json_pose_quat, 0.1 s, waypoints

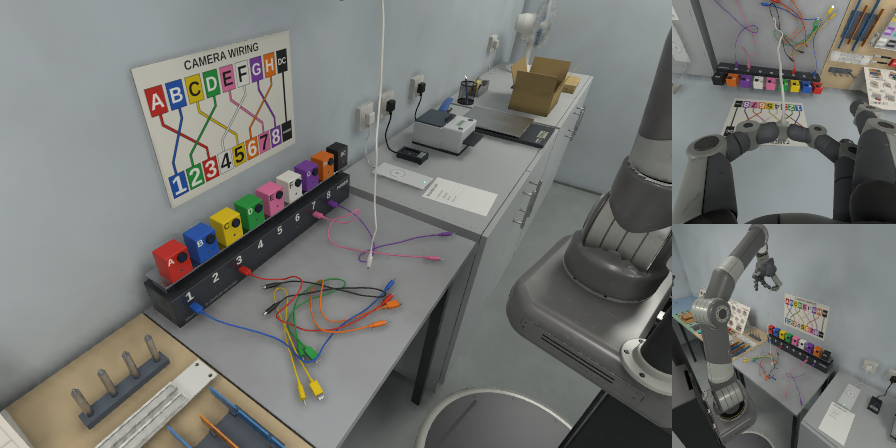R 478 252 1507, 34 17 -92, -30 95 7, 9, tips 0 -18 159, 30 95 177, 0 14 161, -30 95 176. Base. Camera 1 725 1558, 59 -54 -60, -67 -75 1
{"arm": {"position": [0.478, 0.252, 1.507], "rotation": [0.186, -0.145, 0.970, 0.062], "gripper": 0.009, "thumb": [0.000, -0.018, 0.159], "index": [0.030, 0.095, 0.177], "middle": [0.000, 0.014, 0.161], "ring": [-0.030, 0.095, 0.176]}, "base": [0.000, 0.000, 0.000]}

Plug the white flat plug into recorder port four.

{"arm": {"position": [0.472, 0.238, 1.505], "gripper": 0.000, "thumb": [0.000, 0.000, 0.147], "index": [0.030, 0.095, 0.176], "middle": [0.000, -0.013, 0.142]}, "base": [0.000, 0.000, 0.001]}
